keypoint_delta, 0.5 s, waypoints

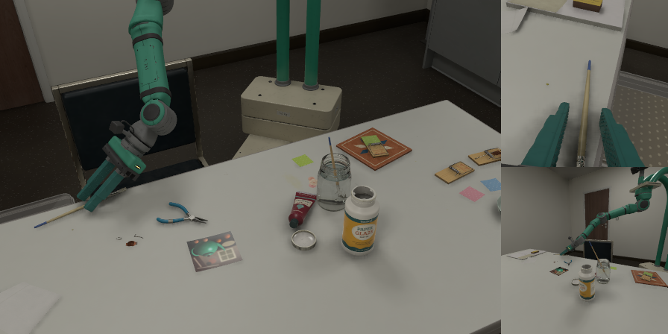R -437 804 963, -67 58 -46, -57 0 82, 40. Camera 823, -2 60 80, 100 4 0

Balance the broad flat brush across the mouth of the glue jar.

R498500501477501532522501466
